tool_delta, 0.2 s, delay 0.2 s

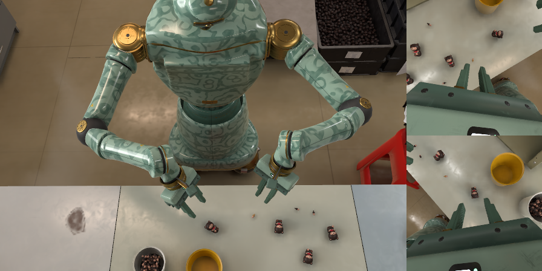R -71 1029 337, 40 86 -31, -53 -6 -85, 44. L 126 1027 366, -29 90 -31, -74 -1 67, 22. Camera 1908, -4 87 49, 100 5 0

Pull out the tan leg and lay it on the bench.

done
